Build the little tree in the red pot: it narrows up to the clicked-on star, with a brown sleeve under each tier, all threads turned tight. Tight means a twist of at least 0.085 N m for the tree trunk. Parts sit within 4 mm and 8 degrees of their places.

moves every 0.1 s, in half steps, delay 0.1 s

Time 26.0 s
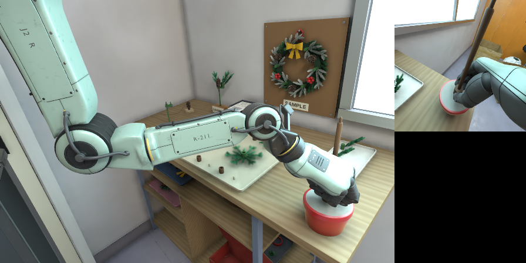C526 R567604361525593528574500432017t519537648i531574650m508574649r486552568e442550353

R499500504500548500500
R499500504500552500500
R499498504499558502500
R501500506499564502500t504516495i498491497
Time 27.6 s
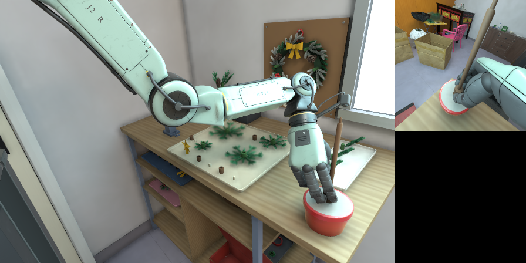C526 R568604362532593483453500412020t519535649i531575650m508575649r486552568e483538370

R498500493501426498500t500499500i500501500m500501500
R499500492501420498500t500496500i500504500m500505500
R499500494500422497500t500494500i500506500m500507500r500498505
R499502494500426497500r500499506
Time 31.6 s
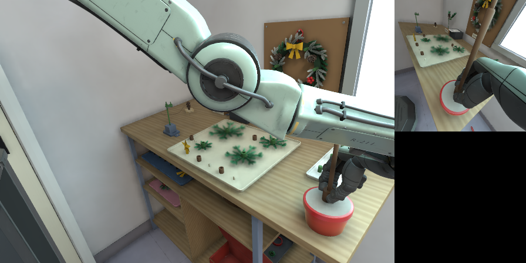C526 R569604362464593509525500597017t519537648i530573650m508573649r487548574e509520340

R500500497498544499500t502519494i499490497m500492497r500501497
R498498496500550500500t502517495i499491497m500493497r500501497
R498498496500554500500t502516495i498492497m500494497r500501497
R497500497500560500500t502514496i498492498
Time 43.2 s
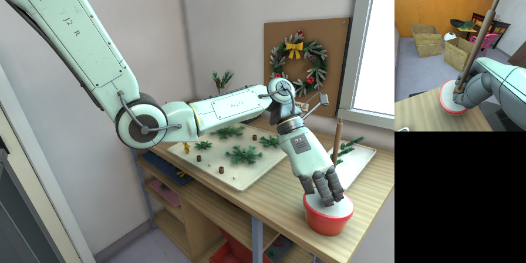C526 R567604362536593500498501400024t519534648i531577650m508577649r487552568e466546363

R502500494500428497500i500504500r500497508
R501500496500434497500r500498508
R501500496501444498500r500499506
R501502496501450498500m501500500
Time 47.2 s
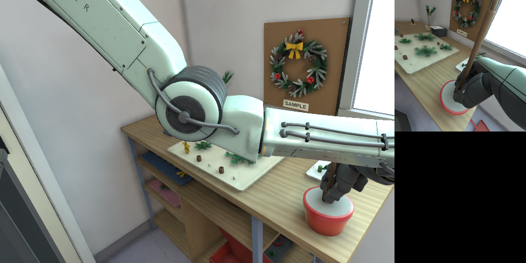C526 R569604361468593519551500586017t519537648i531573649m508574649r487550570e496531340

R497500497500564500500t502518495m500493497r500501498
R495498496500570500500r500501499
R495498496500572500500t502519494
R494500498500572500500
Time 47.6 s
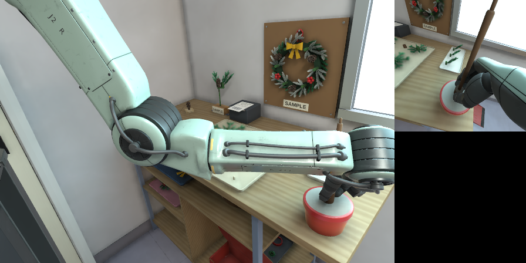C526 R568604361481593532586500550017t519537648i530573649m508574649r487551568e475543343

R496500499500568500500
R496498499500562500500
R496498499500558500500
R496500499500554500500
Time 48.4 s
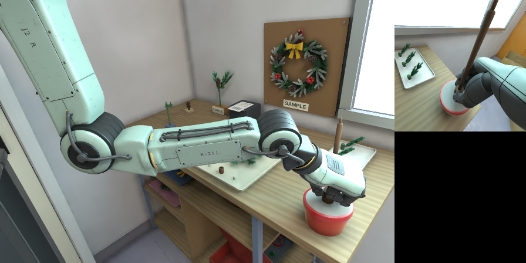C526 R568604361512593535594500466017t519537648i530574649m508574649r487551568e446550352

R496500502500544500500
R496498502500544500500
R496498502499544502500
R496500502499546502500
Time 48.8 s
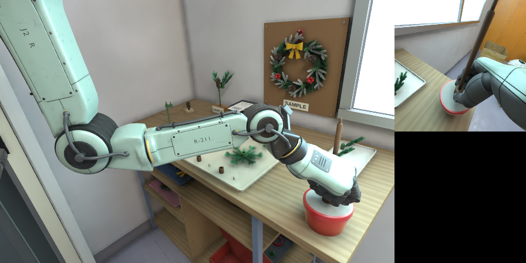C526 R568604362523593529578500437017t519537648i530574649m508575649r487551568e442550353

R496498502500548500500
R496498502500548500500t502519494i499490497m500491497
R496498502500554500500
R498498503502560501500
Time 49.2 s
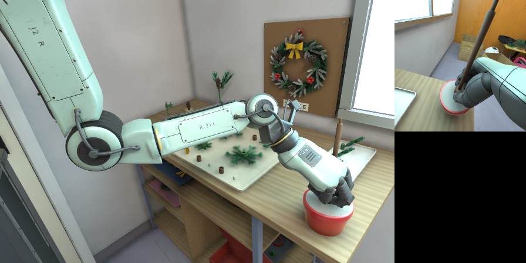C526 R568604362532593518550500414017t519537648i531574649m508575649r487551568e446550354

R496498505502566501500
R498498506500574500500
R499500507499578502500t502518495i498491497m499492497
R499498507500580503500
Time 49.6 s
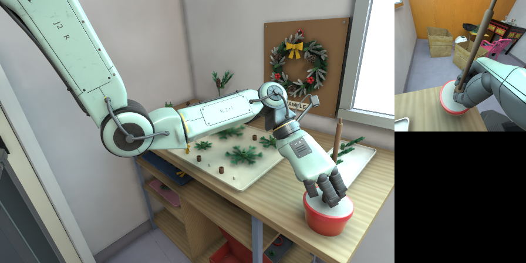C526 R568604362538593500500500400017t519537648i531573649m509574649r487551568e459548360

R501498506502574501500t502517495i498492497
R499498504502562501500t502516495
R499498502502544501500m500493497
R499498502500526503500
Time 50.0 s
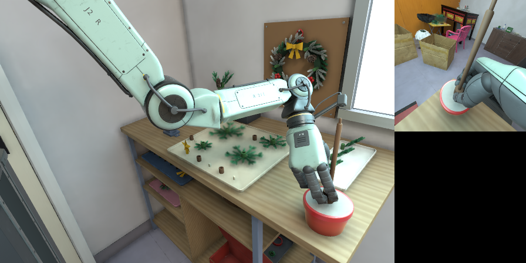C526 R568604362533593482451500413017t520537648i531574649m508574649r487551568e480540370

Rt501508498i499496499m500497499
R497498500502494501500t500501500i500501500m499500500
R496498499501476498500t499500500m500501500
R497498497501456498500t499500500i500501500m500501500
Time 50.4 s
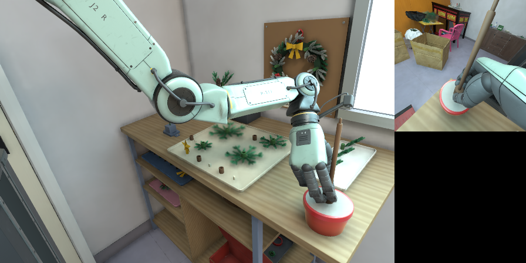C526 R568604362531593481448500415020t520536649i531575650m508575649r487551568e485537371

R497500495500436500500t500500499m500501500
R498500493500422500500t500499500i500501500m500502500
R499498492500418497500t500495500i500505500m500506500r500500501
R501498493500422497500t500494500i500507500r500498505
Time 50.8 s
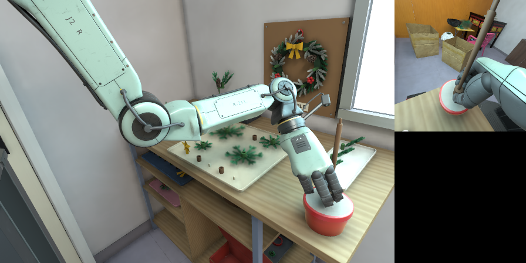C526 R567604362536593498494500400023t520534648i531576650m508577649r487551568e468545364

R499500494500426497500t500496500i500505500r500499506
R501498496500432497500r500499506
R503498497500440497500r500499506
R503500497501446498500r500499505
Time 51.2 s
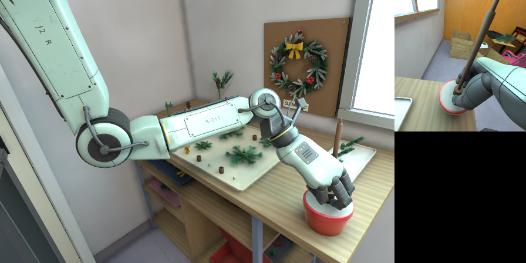C526 R567604362531593518550500413033t520530649i531582650m508581649r487550575e447550355

R503500497501448498500r500499504
R504498495500450497500
R501498496500454497500
R503498497501456498500r500500501
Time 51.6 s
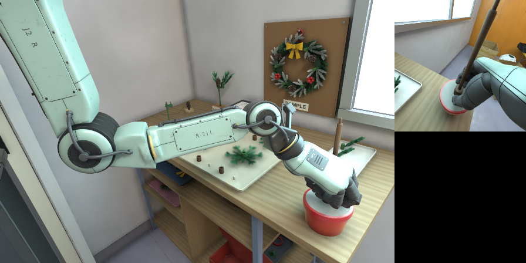C526 R568604361523593528576501435033t520530649i531582650m508582649r487549579e443550353

R504498498501456498500
R505498497501456498500
R505498497500456500500
R504500498500456500500
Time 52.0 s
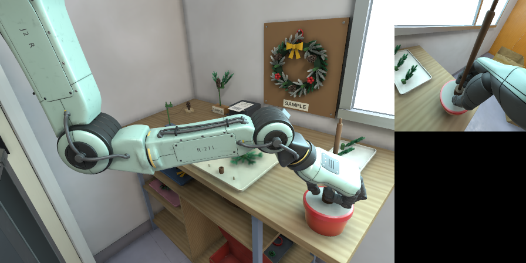C526 R568604361513593535593501463033t520530649i531582650m508582649r487549580e444550352

R501500498500454500500
R504498498500454500500
R504500498500450500500
R506500499500444500500
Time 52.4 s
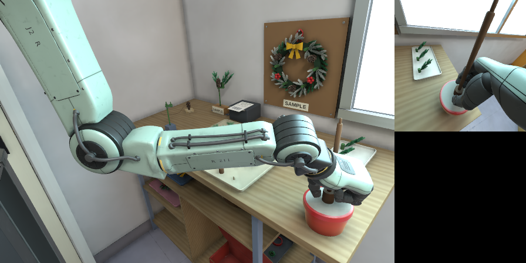C526 R568604361500593537600501498033t520530649i531582650m508582649r487549580e451549350

R506500499501442498500
R504500501500438500500
R505500504499430502500
R507498503500424500500
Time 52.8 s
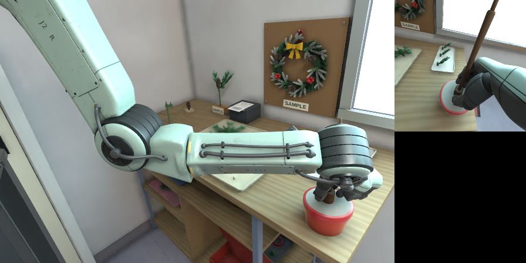C526 R568604361484593533591500543033t520530649i531582650m508582649r487549580e466546346

R506498502502430501500
R503500503500438503500
R502500504499440502500i500501500
R502498504500444500500t500504500i500497500m500497500
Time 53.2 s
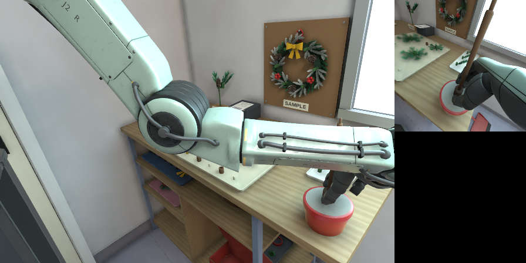C526 R569604361469593522558500582033t520530649i531582650m508582649r487549580e488536341

R502498504500452500500t500505500i500493500m500496500
R502500504498458499500i500491500
R502500501498468499500t500504500i500496500m500496500
R500498503500480500500t500504500i500497500m500496500
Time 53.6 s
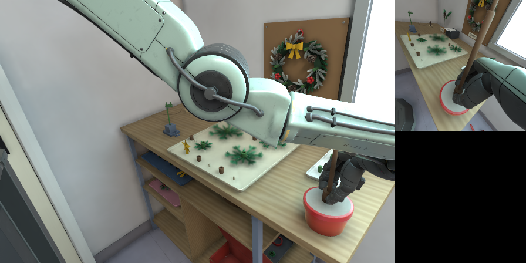C526 R569604362464593510525500597023t520534649i531575650m508578649r487549580e506524340

Rt500499500i500501500m500496500
Rt500511497i499495499m500497499r500500498
Rt502523492i498489496m500492496r500500496
Rt502526491i498488496m500491495
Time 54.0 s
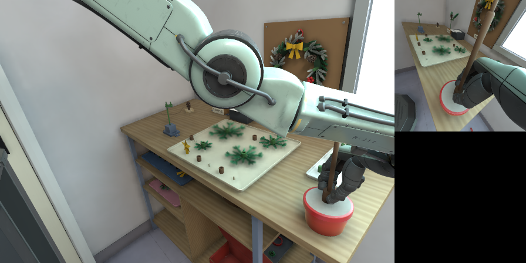C526 R569604362464593508520500598019t520536648i530574650m508574649r487549579e510519340

Rr500500496
R502498501500504500500t503525491i498489496m499491496r500500497
R502498501500512500500r500500497
R501498498500526500500r500501497
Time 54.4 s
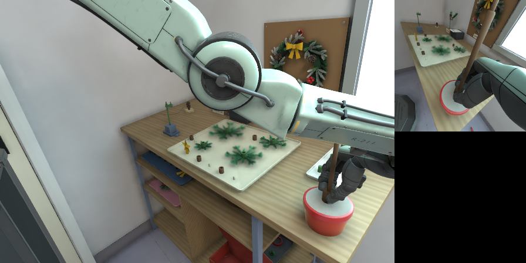C526 R569604362464593509522500598017t520537648i530573649m508574648r487549574e510520340

R501498498500538500500t502523492r500501497
R500498497500546500500
R500498497500552500500t502522493i499490497m500492497r500501497
R500498497500556500500t502521493m500493497r500501497
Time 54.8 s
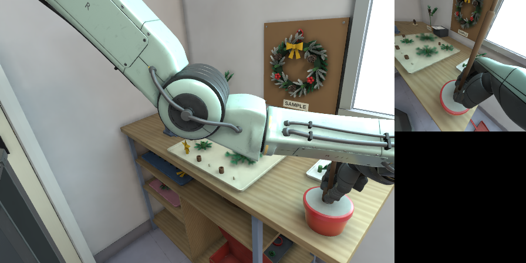C526 R569604361467593519550500587017t520537648i530573649m508574648r487550571e497530340

R498500496500562500500
R497500497500570500500t502520494r500501498
R494500498500572500500t502519494i498491497
R496500499498572499500
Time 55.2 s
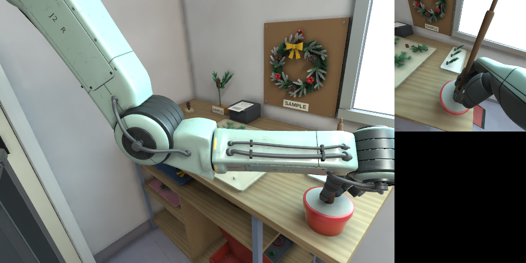C526 R568604361482593533588500547017t519537648i531573649m508574649r487551567e471544344

R496500499498570499500m500494497
R496498499500564500500
R496498499500560500500
R496500499500554500500
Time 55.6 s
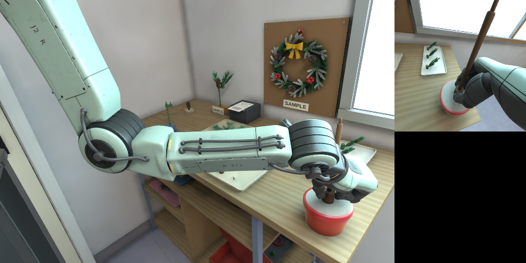C526 R568604361498593537600501505017t519537648i530573649m508574648r487551567e457548349

R497500500500548500500t503520493i499490497m499492497
R497500500500546500500t503522493i499488497m499490497
R497498500500546500500t503523493
R497498500500544500500i498488496
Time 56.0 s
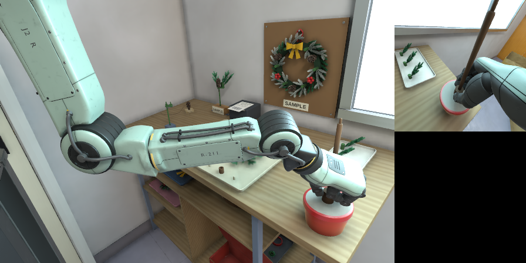C526 R568604361512593535595500468017t519537648i531573650m507574649r487551567e446550352

R496500502500544500500t504521493i498490496m500492496
R496500502500544500500t503519494i498491496m500493497
R496500502500544500500t503516496i498492498m500494498
R496500502502546501500
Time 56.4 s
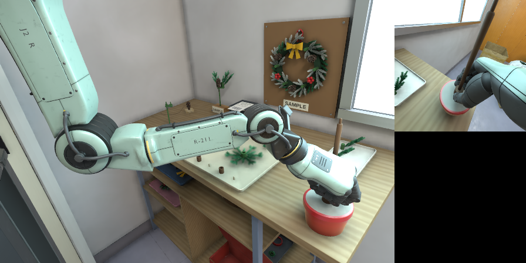C526 R568604362523593529579500439017t519537648i531573649m508574649r487551567e442550353

R498500503502546501500
R498500503499548502500t503514496i498492497m500494498
R498500503499554502500t503512496i498493497m500495498
R498500503500558500500t502511497m500496498
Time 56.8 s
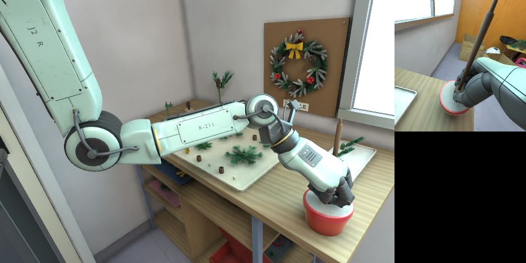C526 R568604362532593519552500414017t520537649i531573650m508574649r487551567e446550354

R498500506502564501500t502511497i499493498
R498500506502572501500t502514496i499492497m500496498
R499500507500578503500t502516495i499491497m500494498
R499500507500580503500
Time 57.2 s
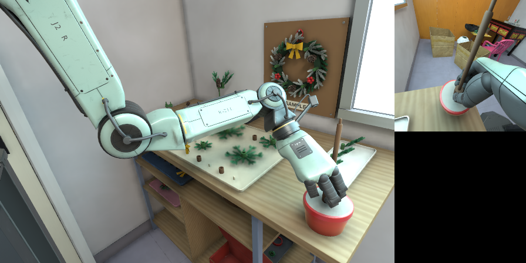C526 R568604362538593501503500400018t520537648i531573650m508574649r487551567e458548360

R501498506500576503500t502517495i498490497
R501498506500564503500
R500498503500548500500
R499498502500530500500
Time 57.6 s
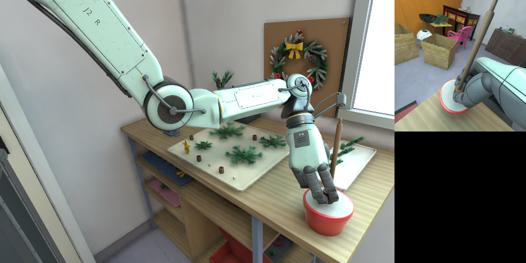C526 R568604362533593482452500412017t520537648i531573650m508574649r487551567e480540369

R499498502502512501500t501510497i499494498m500496498
R497498500502496501500t500502500i500499500m500499500
R498498499502480501500t500499500i500501500m500501500
R497498497500460500500i500501500
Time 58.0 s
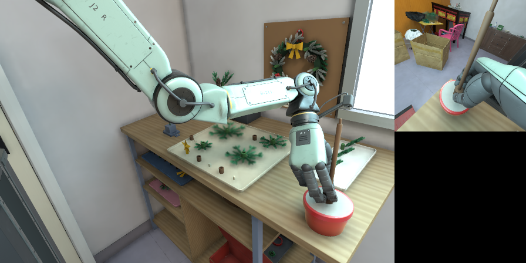C526 R568604362531593480447500415019t520536649i531574650m508574649r487551567e485537371

R497500497501442498500i500501500m500502500
R497500495501426498500t500499500i500501500
R499500492501418498500t500496500i500504500m500505500
R501500493500420497500t500494500i499507499m500506500r500498505
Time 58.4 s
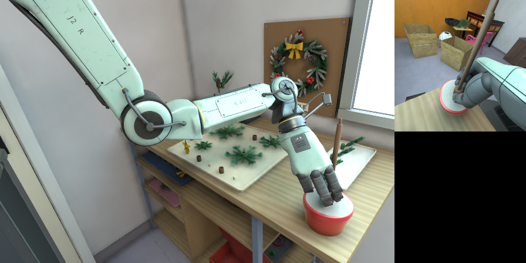C526 R567604362536593497491500400022t520535649i532576650m508577649r487551567e468545365

R502500494500426497500t499496500i499506500r500497507
R501500496500432497500m500502501r500498509
R501498496500440497500r500499507
R501500496501448498500r500500505
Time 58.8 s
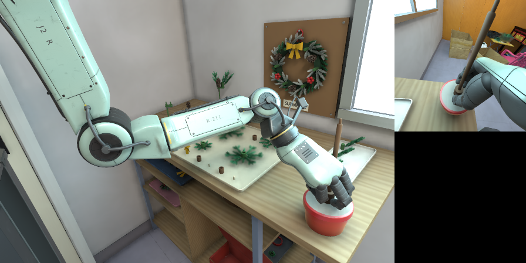C526 R567604362532593516544500410033t519530649i531583650m508582650r487549575e450549356

R504500495501450498500i500499500r500500503
R504500495501450498500
R503500497501454498500
R503500497501456498500
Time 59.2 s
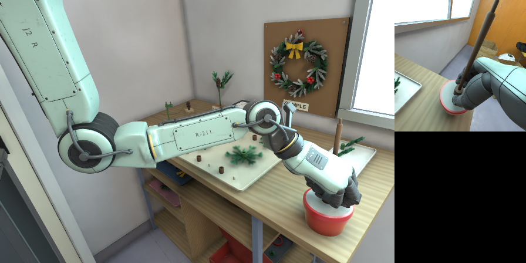C526 R568604361524593528575501433033t519530649i531582650m508582650r487548579e443550353

R503500497500456500500
R504500498500456500500
R504500498501456498500
R504500498501456498500
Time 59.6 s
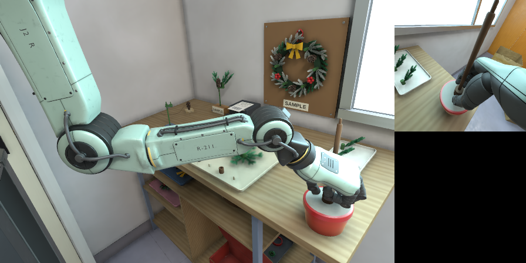C526 R568604362514593534592501462033t519530649i531582650m508582650r487548579e444550352

R504500498500456500500
R504500498500454500500
R504500498500450500500
R506498499500446500500
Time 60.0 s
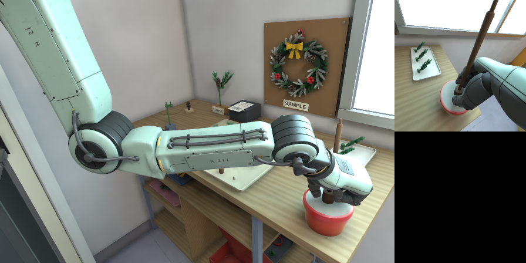C526 R568604361501593537600500496033t519530649i531582650m508582650r487548579e451549351

R506500499500442500500
R504500501500438500500
R506500502500430500500
R506500502500424500500
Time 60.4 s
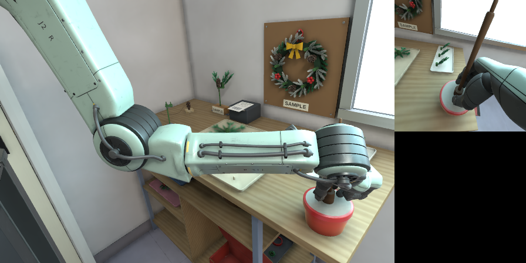C526 R568604362483593533588500547033t519530649i531582650m508582650r487548579e471544345

R506498502499428502500
R505498504499436502500
R502500504499440502500
R502500504500446500500t500503500i500496500m500496500
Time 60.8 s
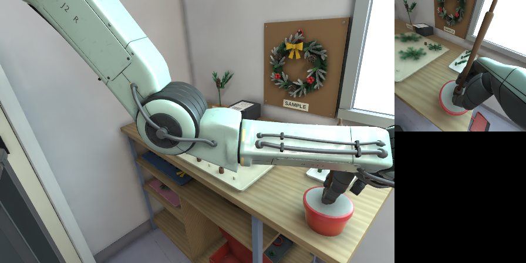C526 R569604362470593522559500581033t519530649i531582650m508582650r487548579e487537341

R502498504500452500500t500505500i500494500m500495500
R502500504499456502500m500495500
R503500503499466502500t500504500i500495500m500495500
R500498503500478500500t500504500m500496500
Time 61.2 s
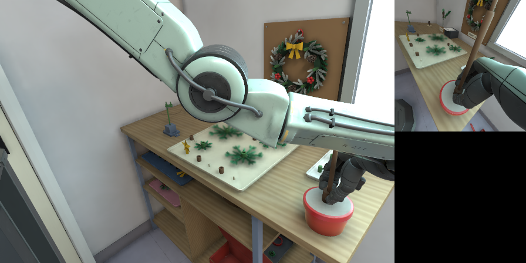C526 R569604362464593510527500596023t520534649i531576650m508577650r487548579e505524340

R499498502500488500500t500505499i500497499m500498499
Rt501514496i499494498m500495497r500500497
Rt502521493i499491497m499492496r500500496
hold
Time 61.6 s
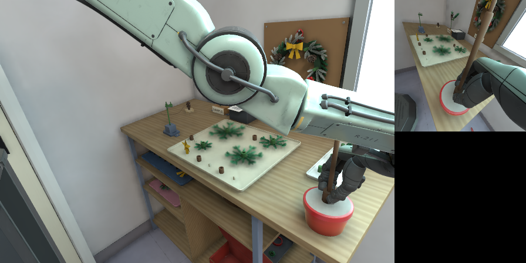C526 R569604362463593507519500598018t520536648i531574650m508574649r487549578e511518340

Rt502521494i498490497m499491497r500500497
R502498501500504500500t502520494r500500497
R500498500500510500500m500491497r500500497
R501500498500522500500t502519494i499491497m500492497r500501497
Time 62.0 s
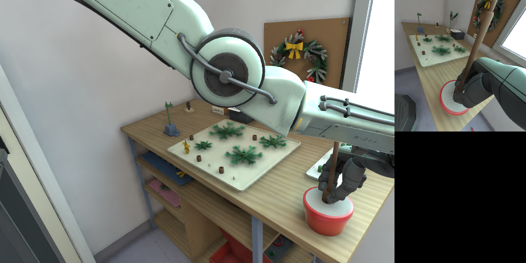C526 R569604362463593509522500597017t519537648i530573650m507573649r487549573e509520340

R500500497500534500500t502517495i499492497m500493497r500501497
R500498497498544499500t501516495r500501497
R498498496500552500500t501515496i499493498m500494498r500501497
R498500496500554500500
